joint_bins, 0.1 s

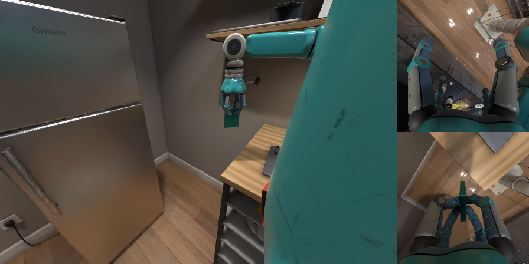R joints -8 81 4 109 79 -93 -70, 301 -550 214, -6 -5 -100, 8 100 -5, 12, tips 0 -12 122, 13 0 122, 0 14 122, -13 0 122. L joints 157 90 -123 91 -52 115 -63, 323 425 627, 0 0 -100, 0 -100 0, 126, tips 0 73 123, 73 0 123, 0 -73 123, -73 0 123. Torso joints 665. Base. Head -55 28. Camera 127 -75 388, 51 -72 -47, -82 -57 0

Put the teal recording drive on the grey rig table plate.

125 128 130 129 128 129 128 0 128 128 128 128 128 128 128 128 128 128 128 128 129 129 128 129 128 129 129 255 128 128 128 128 128 128 128 128 128 128 128 128 128 128 128 121 128 128
